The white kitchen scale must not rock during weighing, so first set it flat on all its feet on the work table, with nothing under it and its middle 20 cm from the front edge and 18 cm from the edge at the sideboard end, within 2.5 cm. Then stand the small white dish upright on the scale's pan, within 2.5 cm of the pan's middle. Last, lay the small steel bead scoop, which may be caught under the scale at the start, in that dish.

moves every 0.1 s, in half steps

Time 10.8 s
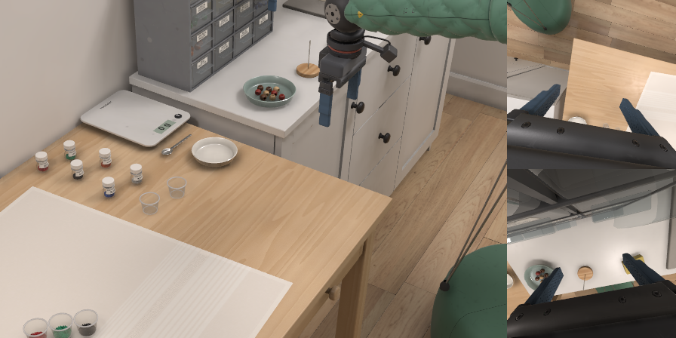C536 R528726747500600500552500585110e626688825 L550718603500600500448500415110e636624518

R504496500 L504496500500500500497
L500500502500502502500
L494506508500508504491
R502498500 L485516515498514506500
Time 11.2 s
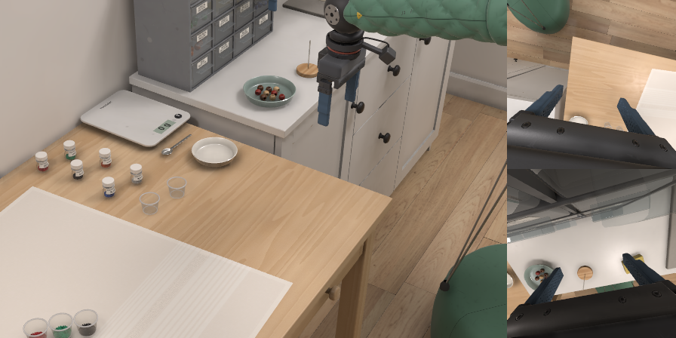C536 R528726747500600500552500585110e626688825 L548719604499600500444499417100e635625518

L475524521496522508491
L467532527496528510500
L463536530495530512492
L462538532495534514500
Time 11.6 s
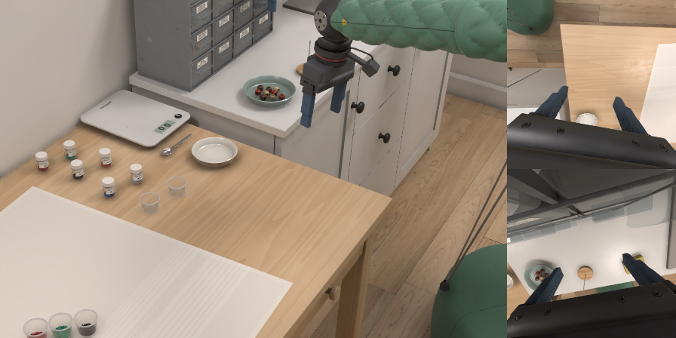C536 R528726747500600500552500585110e626688825 L540727610491600497429492430083e623631518

L460538534495534514491
L462538534495532512500
L462538532495532512492
L460538532495534514500
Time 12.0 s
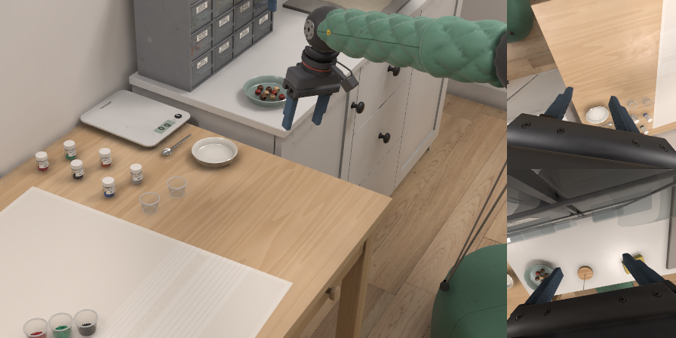C536 R528726747500600500552500585110e626688825 L532736617482598497415483451066e610640518

L460536532495534514491
L460536532495532514500
L460536534497532514492
L460538534495534514500
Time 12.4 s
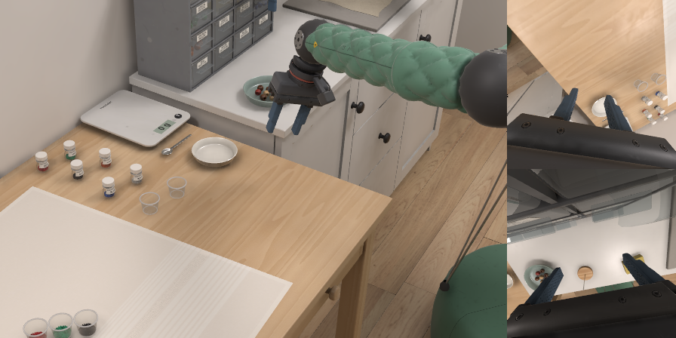C536 R528726747500600500552500585110e626688825 L522745624472596500407473473049e599653519

L462538534495534514491
L462536534495532514500
L462536534495534514492
L462536532495532512500
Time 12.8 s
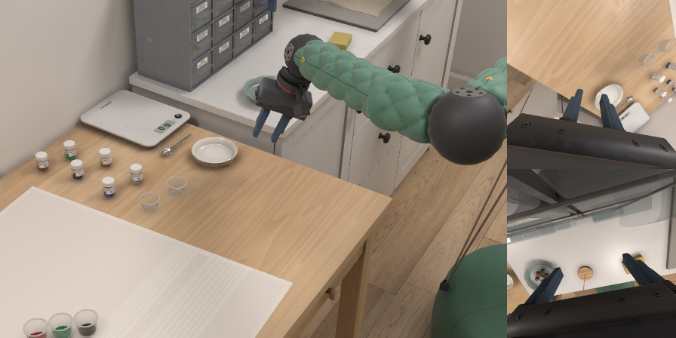C536 R528726747500600500552500585110e626688825 L513753632464593505407464498032e590670519

L462536532495532512492
L464536532497532514500
L469532531497530512500
L475524525498524510500
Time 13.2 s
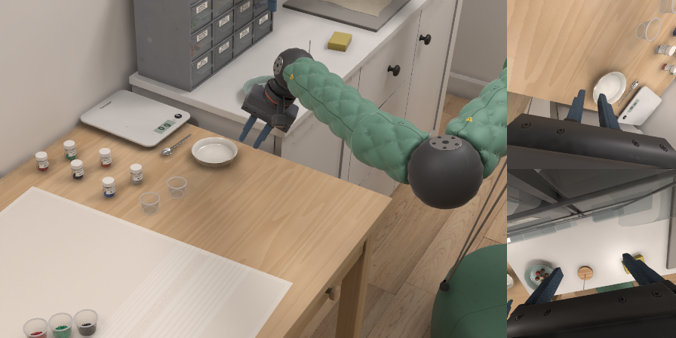C536 R528726747500600500552500585110e626688825 L505762639458590511412457520024e585692520

L483518517498516508500
L492506510498508506500
L500500504500502502497
L502496498500500500500
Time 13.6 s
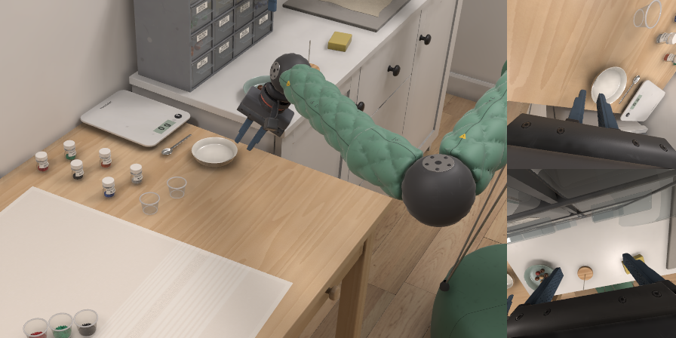C536 R528726747500600500552500585110e626688825 L503764641457589513414455525021e585702521

hold
hold
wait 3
L504494498
L506492498
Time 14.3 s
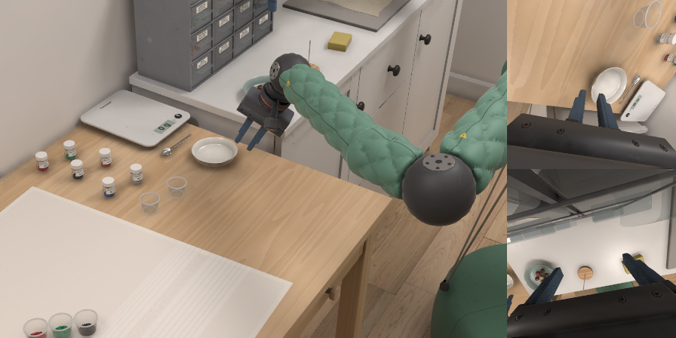C536 R528726747500600500552500585110e626688825 L503764640457589513414455525021e585701521

L506492498
hold
hold
L498502498
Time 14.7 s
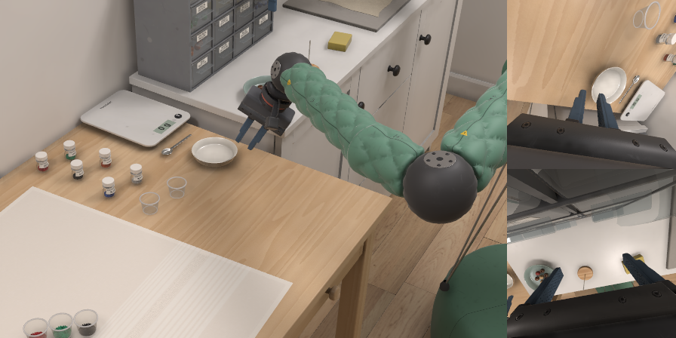C536 R528726747500600500552500585110e626688825 L504763640457589513414455525021e585700521

L494510500
L488520501500500502500
L486526501
L486528503
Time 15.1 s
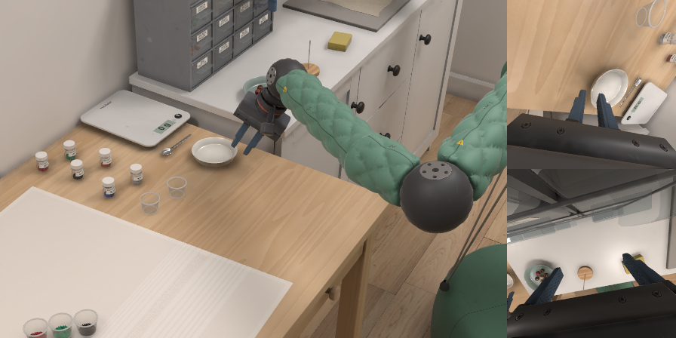C536 R528726747500600500552500585110e626688825 L501768640456589513415454525021e584707522

L488526503
L490520504
L494512502
hold
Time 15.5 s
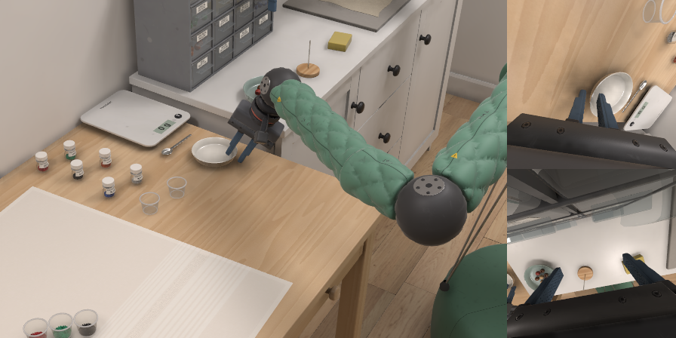C536 R528726747500600500552500585110e626688825 L498773641456589513415454525021e584715524

L502498500
L502496500500500500479
hold
L502498500
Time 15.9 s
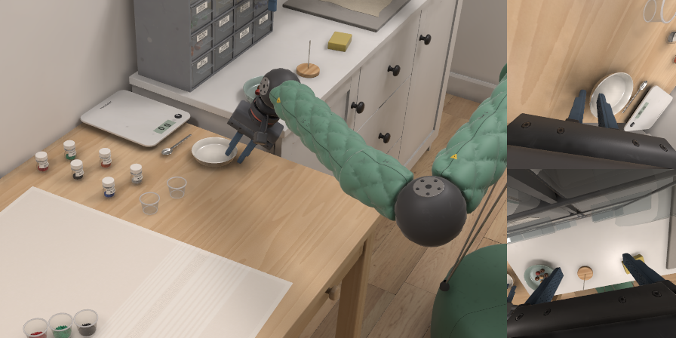C536 R528726747500600500552500585110e626688825 L498773641456589513415454525020e583715524

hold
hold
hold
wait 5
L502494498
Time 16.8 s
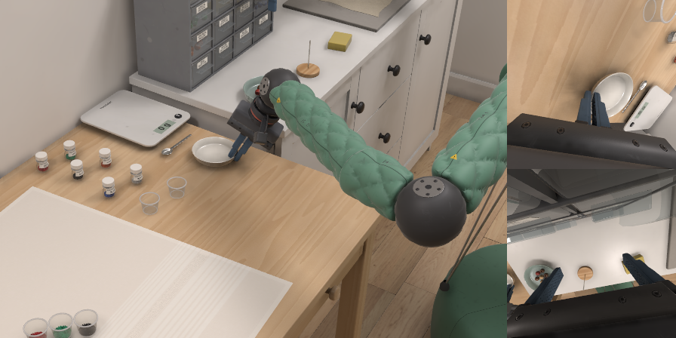C536 R528726747500600500552500585110e626688825 L498773641456589513415454525004e583715524

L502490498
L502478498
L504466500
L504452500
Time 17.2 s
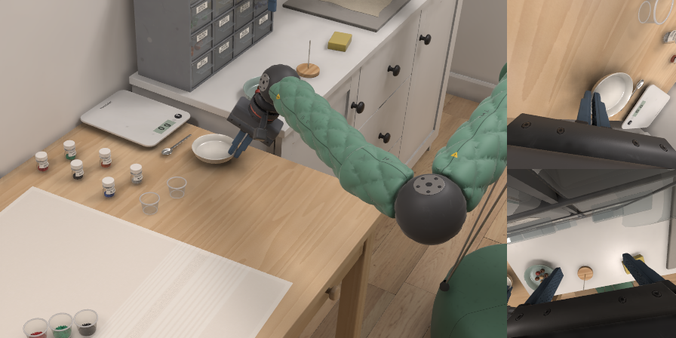C536 R528726747500600500552500585110e626688825 L498770641456589513415455525004e583713524

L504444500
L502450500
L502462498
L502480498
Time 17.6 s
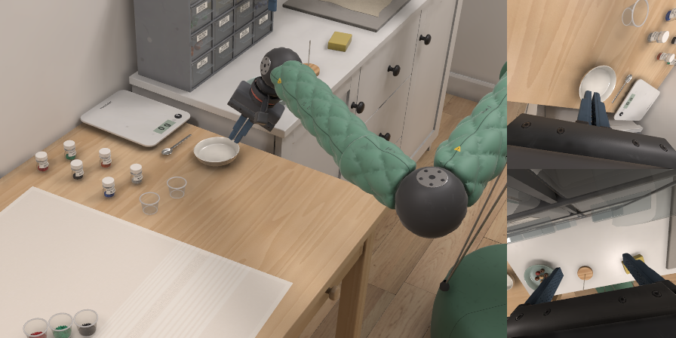C536 R528726747500600500552500585110e626688825 L498760641456589513415455525000e583710523

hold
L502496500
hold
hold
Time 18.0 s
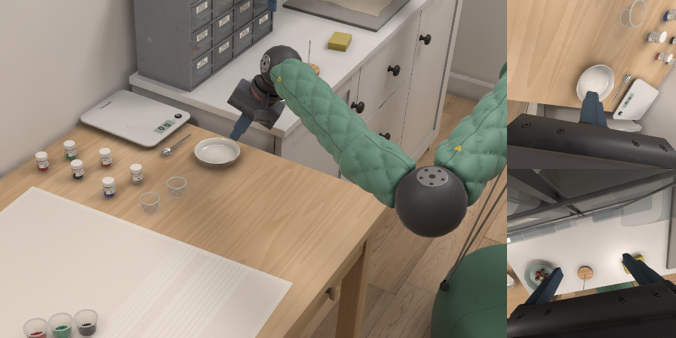C536 R528726747500600500552500585110e626688825 L498760641456589513415455525000e583710523

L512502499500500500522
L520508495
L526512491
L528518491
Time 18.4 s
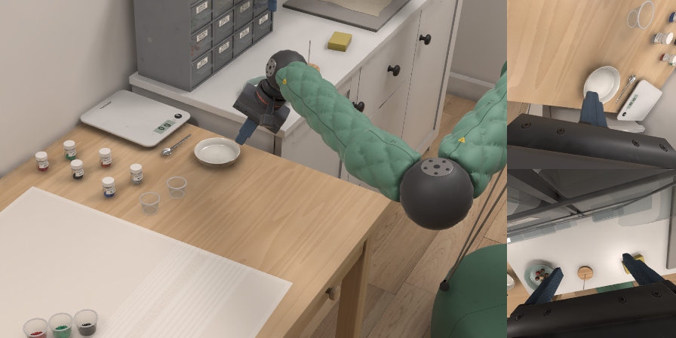C536 R528726747500600500552500585110e626688825 L502762640456589513415455525000e584704522

L520520495
L506522498
L496522500
L492522502
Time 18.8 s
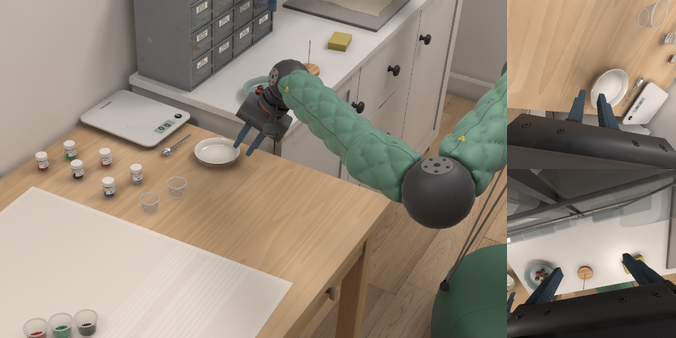C536 R528726747500600500552500585110e626688825 L502768640457589513414455525022e584703522

L492520504
L494518504
L494514502
L494512500
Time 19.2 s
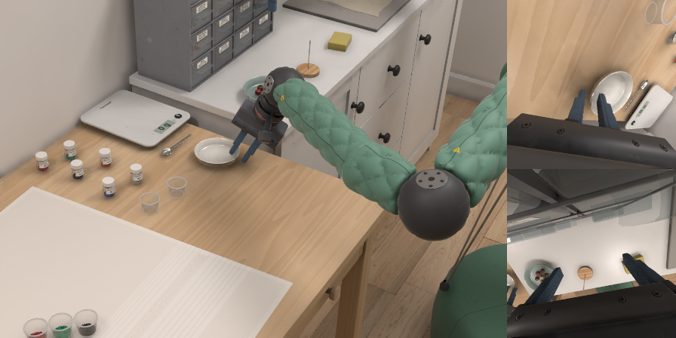C536 R528726747500600500552500585110e626688825 L500772641457589513415455525022e584711523

L496506500
hold
L502496500500500500478
hold
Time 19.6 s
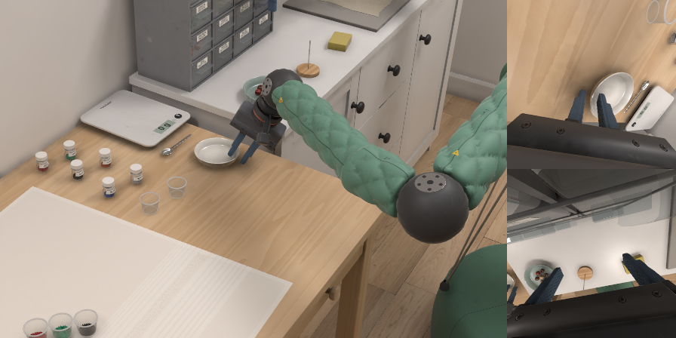C536 R528726747500600500552500585110e626688825 L500773641457589513414455525015e584713523

L502498500
hold
hold
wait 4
L504494498
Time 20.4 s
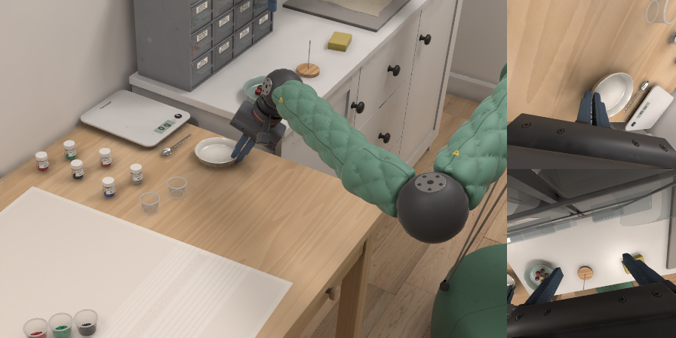C536 R528726747500600500552500585110e626688825 L500773641457589513415455525004e584713523

L504490498
L502478500
L502466500
L502452500
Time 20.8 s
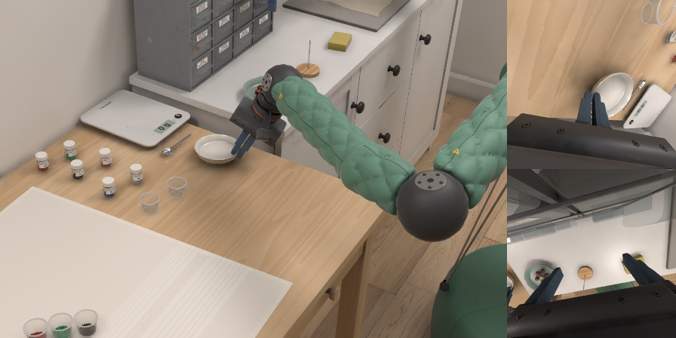C536 R528726747500600500552500585110e626688825 L500771641457589513414455525004e584711523

L504446500
L502450498
L502462498
L502478500
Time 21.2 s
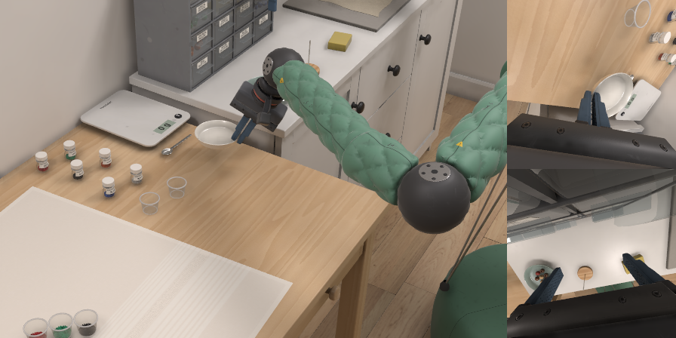C536 R528726747500600500552500585110e626688825 L500760641457589513414455525004e583707523

hold
hold
L504496498500500502500
L504494498
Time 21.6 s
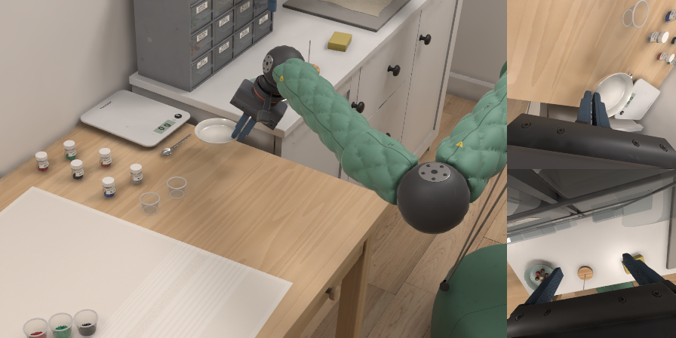C536 R528726747500600500552500585110e626688825 L500760641457589513415455525004e583707523

hold
hold
hold
L502498500
hold
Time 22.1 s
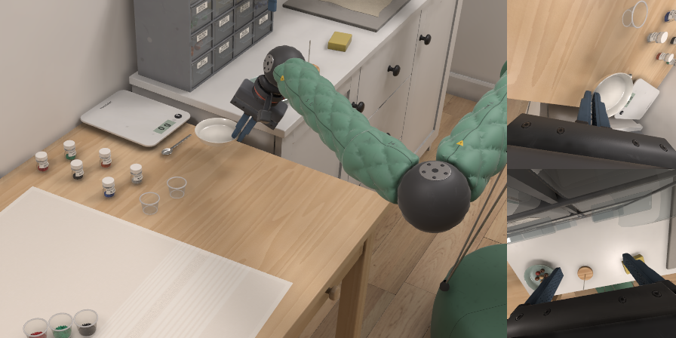C536 R528726747500600500552500585110e626688825 L500760641456589513415455525004e583707523

hold
hold
L503496488
L503496474
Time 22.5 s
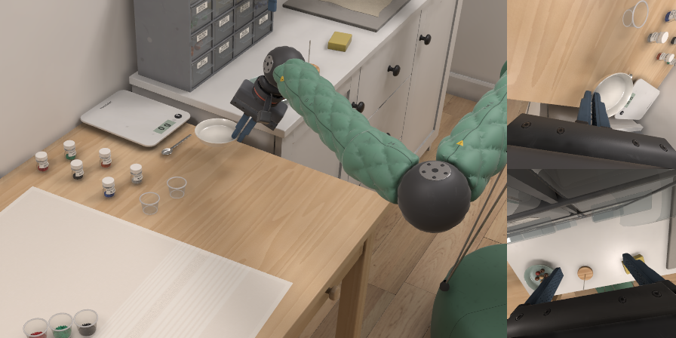C536 R528726747500600500552500585110e626688825 L500760640456589513415455525004e584705522

L504494460
L504492452
L503492440e524388491
L502492418e539394490
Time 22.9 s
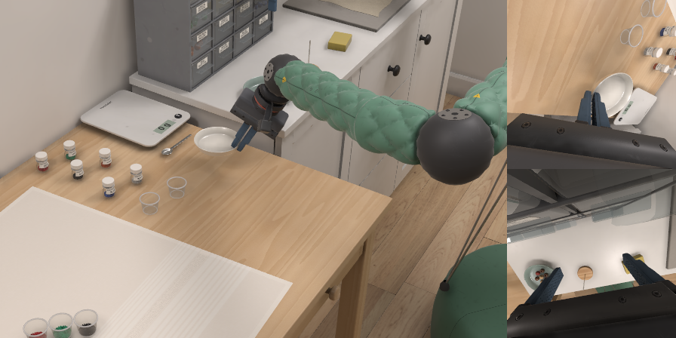C536 R528726747500600500552500585110e626688825 L500760630456589513415454526004e588676519

L503492400e548392492
L505492390
L505494392
L503494390
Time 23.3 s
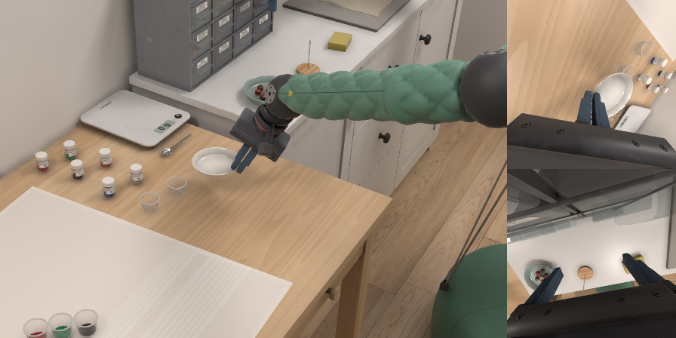C536 R528726747500600500552500585110e626688825 L500759608456589513415454525004e601650519

L503496388
L503494388
L503492392
L503494394
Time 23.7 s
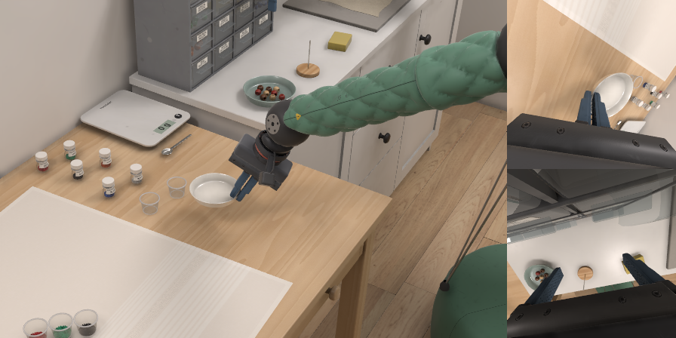C536 R528726747500600500552500585110e626688825 L500759584456589513415454525004e612636520

L503498398
L504506412
L503516432
L502526458
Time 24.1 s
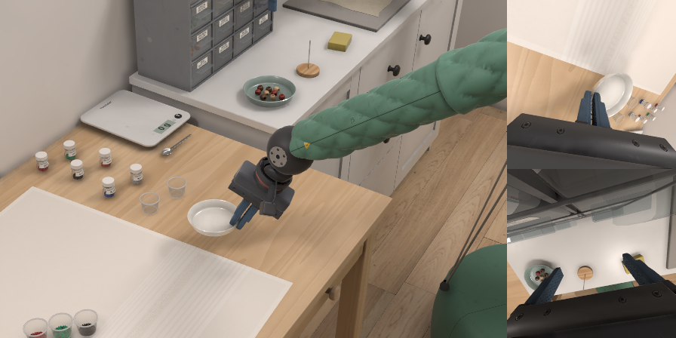C536 R528726747500600500552500585110e626688825 L500761565456589513415454526004e617633519

L503536474
L503540488
L502538494
L502530498
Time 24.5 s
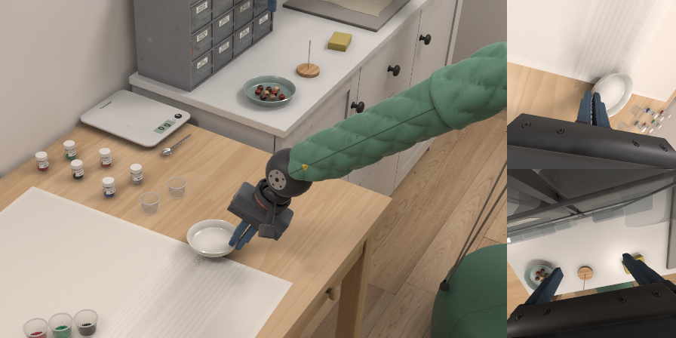C536 R528726747500600500552500585110e626688825 L500770561457589513415455526004e614637518

L504522502500500500513
hold
L502496500
L502494500
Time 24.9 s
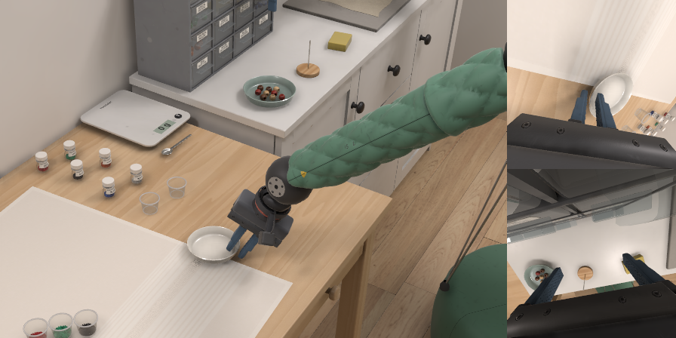C536 R528726747500600500552500585110e626688825 L500773561457589513415455526017e613639518

hold
hold
hold
hold
L510484498
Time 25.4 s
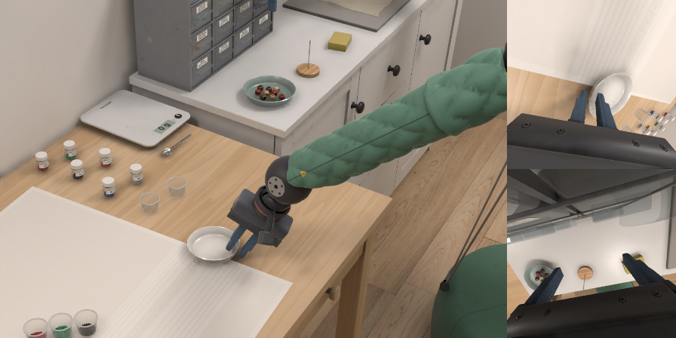C536 R528726747500600500552500585110e626688825 L500773561457589513415455526017e613639518

L516468497
L524446499
L526434507
L508444536498502496500
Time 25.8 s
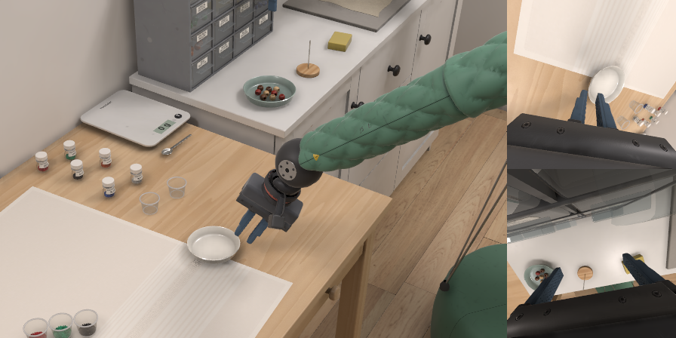C536 R528726747500600500552500585110e626688825 L505762562457589513415455526017e619632518

L485462565496506490500
L464484586495508486500
L456496592495508488500e418560506
R502496500 L454500596495506488500
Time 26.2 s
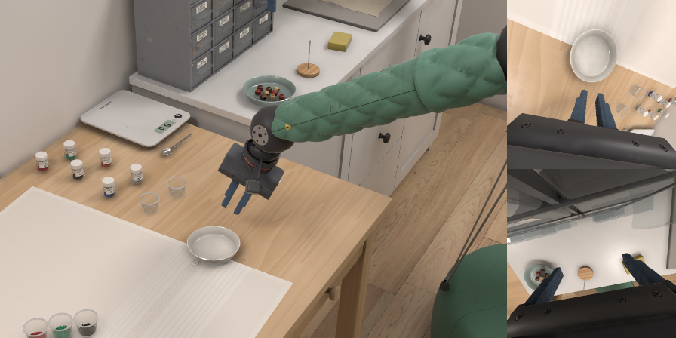C536 R528726747500600500552500585110e626688825 L498759578465593511412463531017e610638520

L456498596495506488500
R506496502 L457498598495508488500
L458498592494508490500
L469498563496504494500
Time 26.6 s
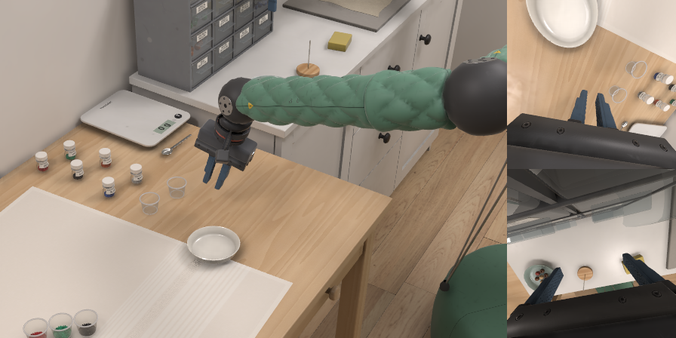C536 R528726747500600500552500585110e626688825 L487760600475597509411474538017e594657520

L482496539498502496500
L489494528500502498500
L491496528500502498500e470590503
R504496500 L491496528498502498500e472612501
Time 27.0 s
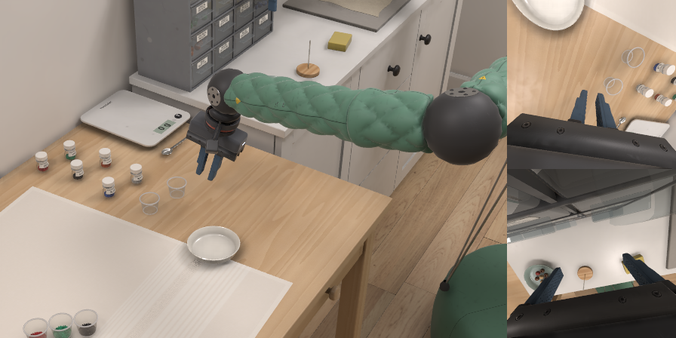C536 R528726747500600500552500585110e626688825 L484760606478597508411476539017e589670520

R502498500 L491498526498504496500e476648499
L491498524498502496500e478684503
L489498526498502496500e477716519
L486498535498502496500
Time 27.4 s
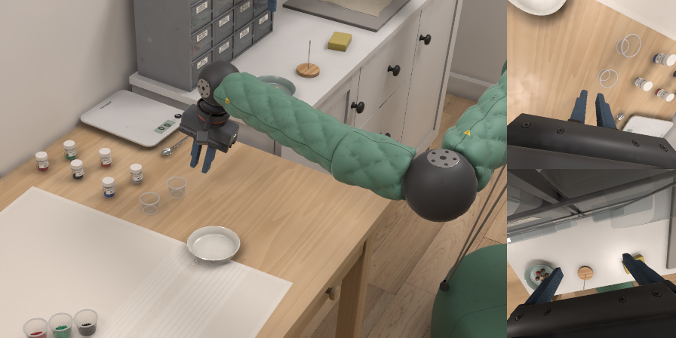C536 R528726747500600500552500585110e626688825 L480760612482598507411480541017e585699521

L486502535498502496500
L486498541498504498500
L484494541496504496500
L478498551496504494500
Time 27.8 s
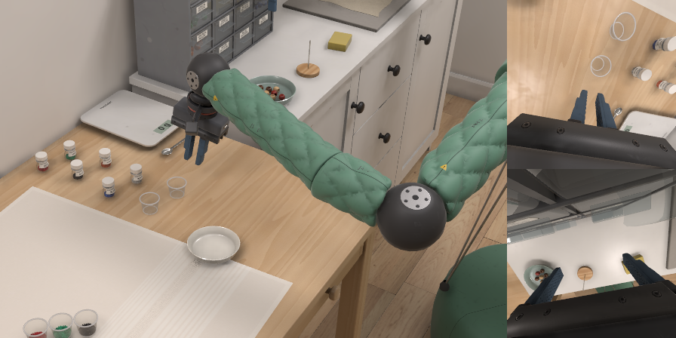C536 R528726747500600500552500585110e626688825 L476760621485599506411484544017e578723531

L471500565496504492500
L467502575494504492500
L466504587494506490500
L470506593494506490500e429542613
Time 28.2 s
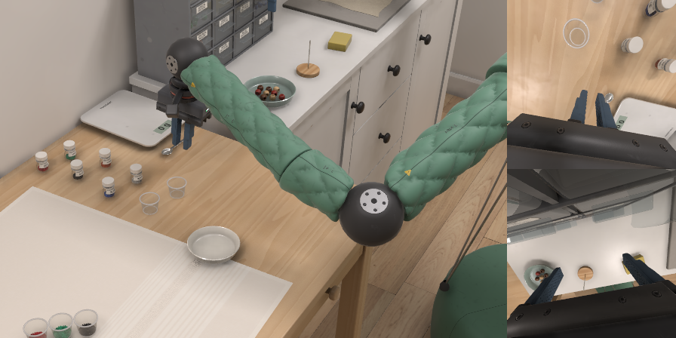C536 R528726747500600500552500585110e626688825 L469762638493600503412493547017e565738550

L476510593494508490500e433516601
L482508577496506492500e446492576
L489506558498504494500e459486556
L495502532498502496500e474496541
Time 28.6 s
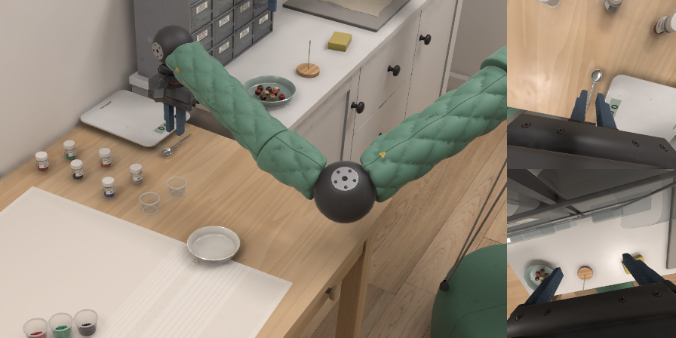C536 R528726747500600500552500585110e626688825 L465764653500600500414500551017e554737565

L499500514
hold
hold
L504504498
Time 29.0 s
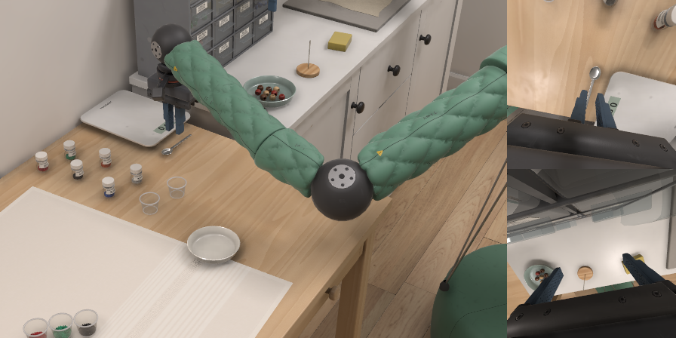C536 R528726747500600500552500585110e626688825 L464765654500600500414500551017e553737567

L504512498500502502500
L502522498500504502500
L502528496500504500500
L502532498
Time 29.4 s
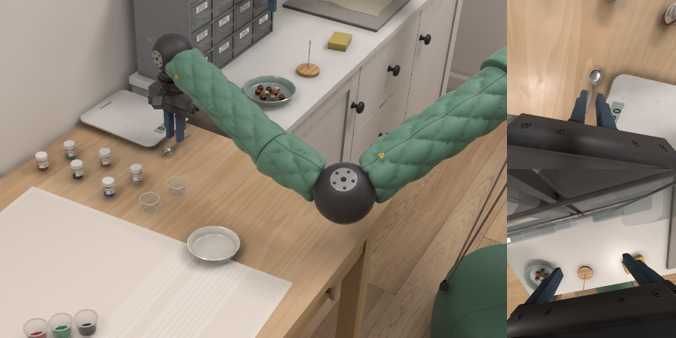C536 R528726747500600500552500585110e626688825 L464770653500600500415500553017e554739566

L502528498
L502522500
L502514500
hold
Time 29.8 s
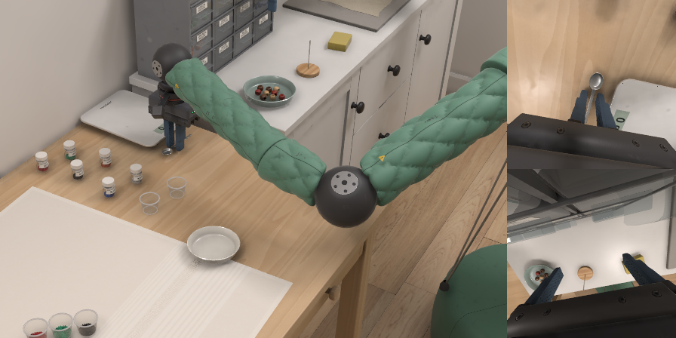C536 R528726747500600500552500585110e626688825 L464775653500600500415500553017e554740566

L504498500
L504496500500500500483
hold
hold
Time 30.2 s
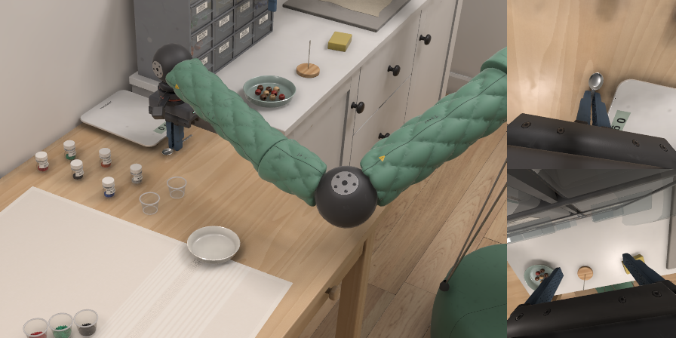C536 R528726747500600500552500585110e626688825 L465776653500600500415500553005e555741566

hold
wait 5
L502492500
L502486500
L504476500
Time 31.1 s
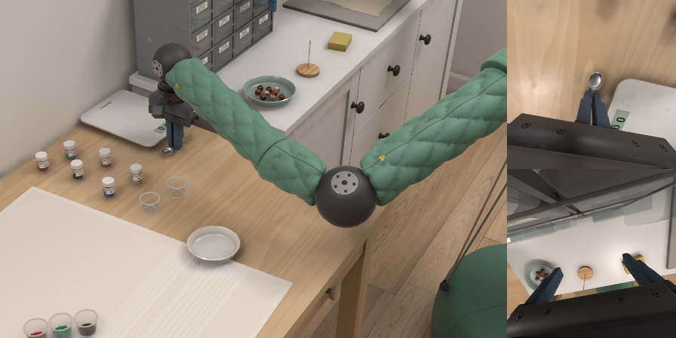C536 R528726747500600500552500585110e626688825 L464775653500600500415500553005e554740566

L506464498
L508450496
L510442496
L508446496
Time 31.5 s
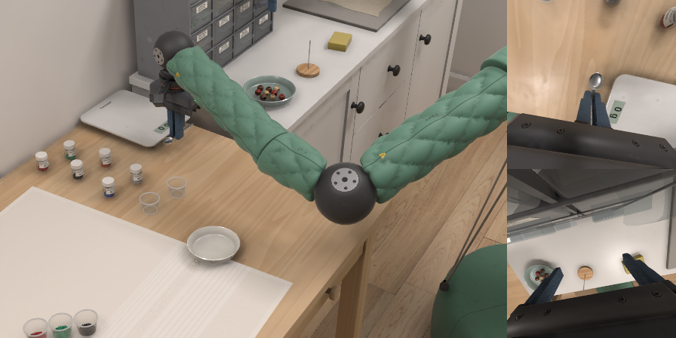C536 R528726747500600500552500585110e626688825 L466766652500600500415500553005e554737565

L508458498
L506474500
hold
hold
